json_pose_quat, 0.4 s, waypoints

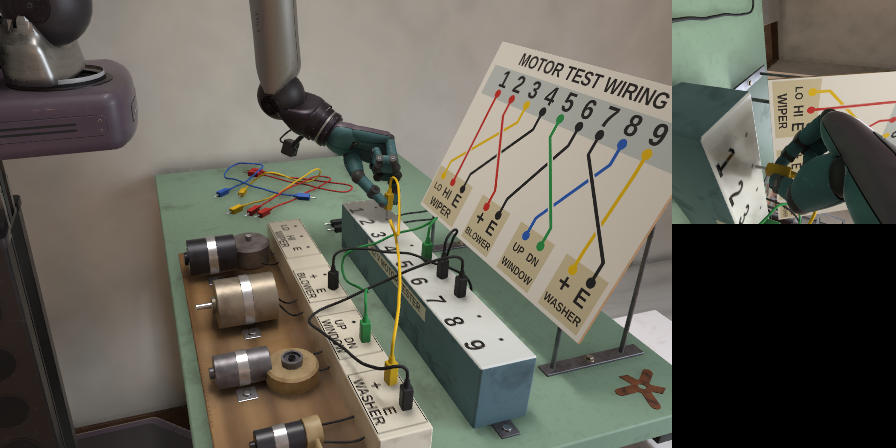R 514 -136 121, 11 -76 -64, 99 15 0, 0, tips 15 37 123, 16 58 125, 7 45 63, -10 41 57, -22 41 51. Base. Camera 148 -930 489, 30 85 -43, 94 -33 0
{"arm": {"position": [0.514, -0.136, 0.121], "rotation": [0.321, 0.591, 0.687, -0.277], "gripper": 0.000, "thumb": [0.015, 0.037, 0.123], "index": [0.016, 0.058, 0.125], "middle": [0.007, 0.045, 0.063], "ring": [-0.010, 0.041, 0.057], "little": [-0.022, 0.041, 0.051]}, "base": [0.000, 0.000, 0.000]}

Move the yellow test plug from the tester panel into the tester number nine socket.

{"arm": {"position": [0.514, -0.136, 0.144], "thumb": [0.020, 0.067, 0.109], "index": [0.022, 0.027, 0.108], "ring": [-0.011, 0.043, 0.056], "little": [-0.021, 0.041, 0.051]}, "base": [0.000, 0.000, -0.001]}
